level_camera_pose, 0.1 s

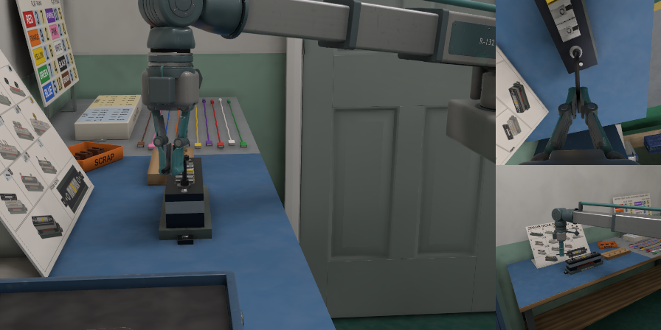R -111 244 931, -2 100 -8, 97 0 -22, 4. Base. Camera 1217, 0 25 97, 100 0 0
R472561483498600492597500478004 B500500500

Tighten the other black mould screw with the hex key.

R469563483501600502590500457000
